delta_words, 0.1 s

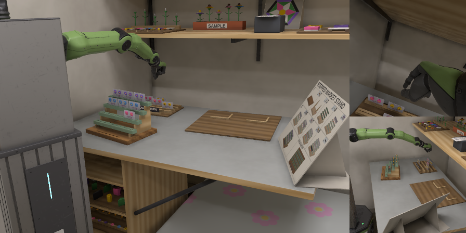R -114 369 1954, -11 92 39, 52 -28 81, 0, tips 20 37 124, 22 56 126, 6 34 78, -10 33 67. Base. Camera 559, -1 30 95, 100 3 0

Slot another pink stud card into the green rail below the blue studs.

R down 11m500500500r500500500 B500500500
